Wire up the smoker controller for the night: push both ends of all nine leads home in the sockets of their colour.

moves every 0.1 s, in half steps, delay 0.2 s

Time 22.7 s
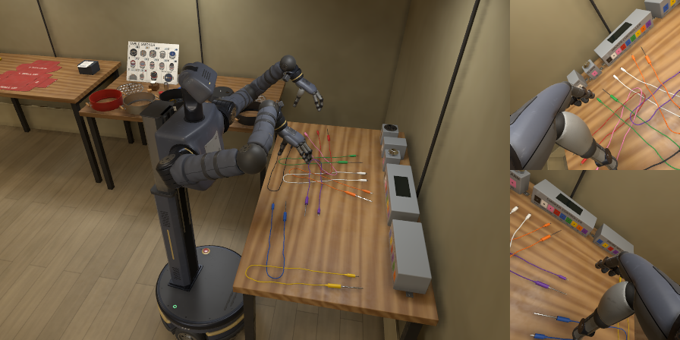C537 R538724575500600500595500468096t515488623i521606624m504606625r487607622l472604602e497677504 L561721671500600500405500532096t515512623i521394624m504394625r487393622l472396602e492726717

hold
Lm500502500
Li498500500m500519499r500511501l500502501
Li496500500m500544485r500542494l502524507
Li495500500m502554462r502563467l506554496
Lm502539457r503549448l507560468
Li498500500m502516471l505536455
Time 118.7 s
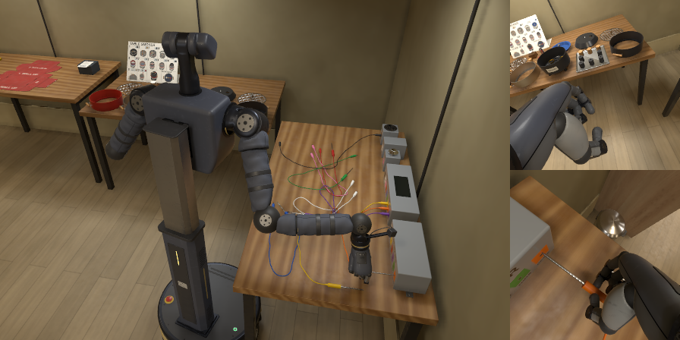C537 R597787482518591536491538408003t516534607i518557608m506545563r490543556l478542551e509737499 L407752698534594499499500400012t517473607i517434608m506456574r490460566l479461560e347741614

R494498501t502513493i503486492
R482498504t502514492i503486491e481498494
R470500505t502513493i503487493
R466500505t501509495i502491495m500500499
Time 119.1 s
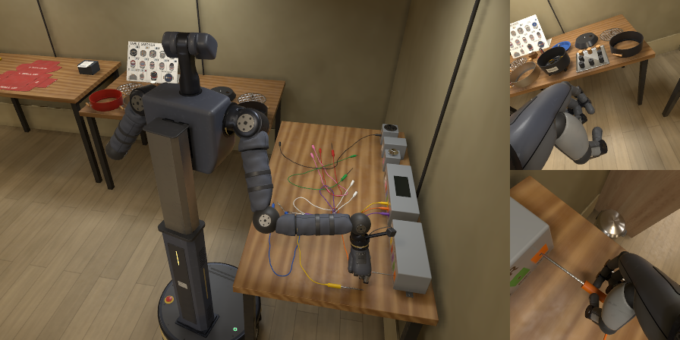C537 R596787482519591536492538408002t517534607i518557608m506545563r490543556l478542551e509737499 L407752698534594499499500400012t517473607i517434608m506456574r490460566l479461560e347741614

R478500504t501507496i502492496
hold
R500500500
hold
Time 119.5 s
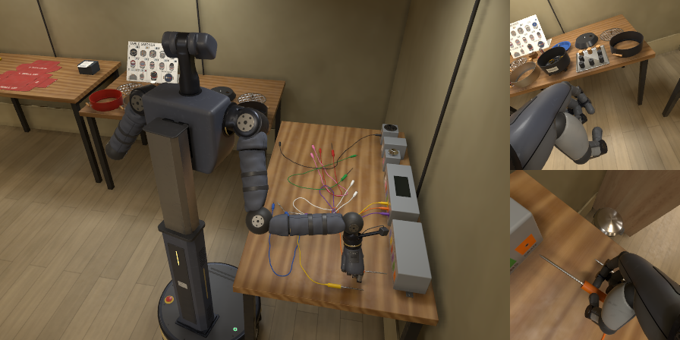C537 R590787483519591536492538408002t517534607i519557608m506545562r490543556l478542551e503737498 L407752698534594499499500400012t517473607i517434608m506456574r490460566l479461560e347741614

hold
hold
hold
hold
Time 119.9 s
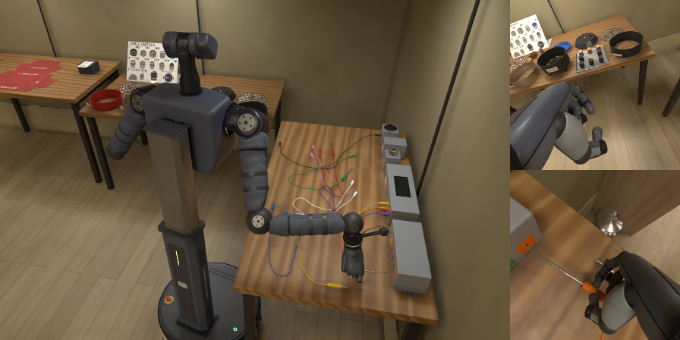C537 R590787483518591536492538408002t517534607i520557608m506545562r490543556l478542551e503737498 L407752698534594499499500400012t517473607i517434608m506456574r490460566l479461560e347741614

hold
hold
R502500500500500502500
R512500499500504504500
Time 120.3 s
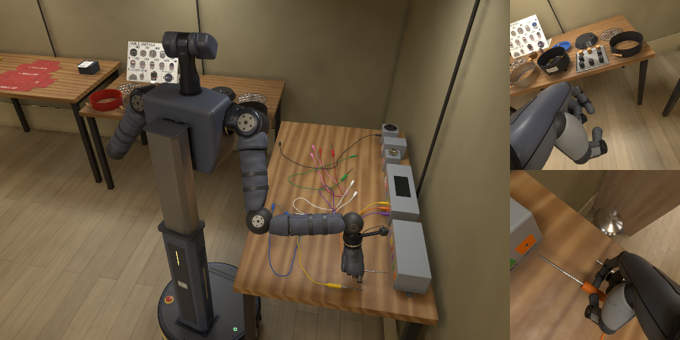C537 R590787483518591536492538408002t517534607i520557608m506545562r490543556l478542551e503737498 L407752698534594499499500400012t517473607i517434608m506456574r490460566l479461560e347741614

R524500496501506508500
R524500496501504506500
R516500497
R510500497
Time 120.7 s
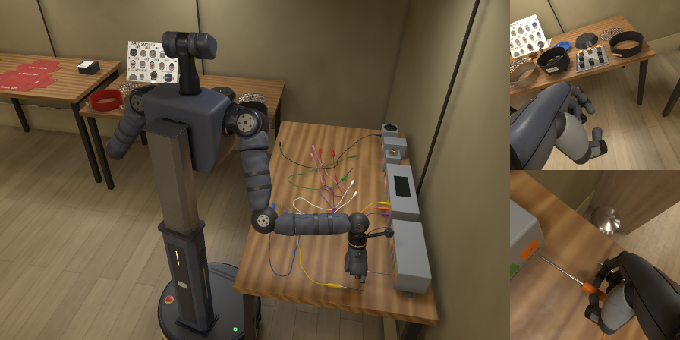C537 R594787483516592536488538408002t517534607i520557608m506545562r490543556l478542551e507736498 L407752698534594499499500400012t517473607i517434608m506456574r490460566l479461560e347741614

R508498497
R506498497
R506500499
R508500499
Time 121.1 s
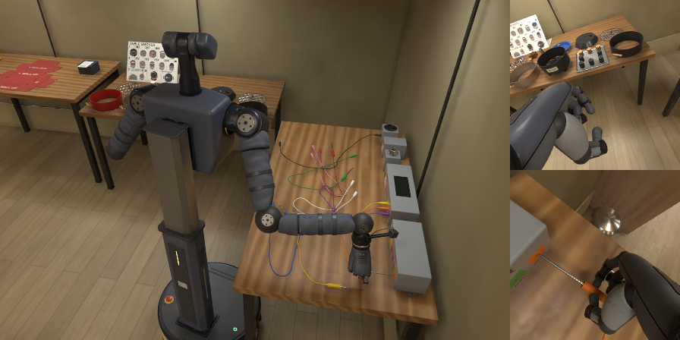C537 R596787482516592536487538409002t517534607i520557608m506545562r490543556l478542551e511736498 L407752698534594499499500400012t517473607i517434608m506456574r490460566l479461560e347741614

R510500497t501508496
R510498497t502509495i501490494m500500501
R512498499t502511494i501489493
Rt502512493i501488492
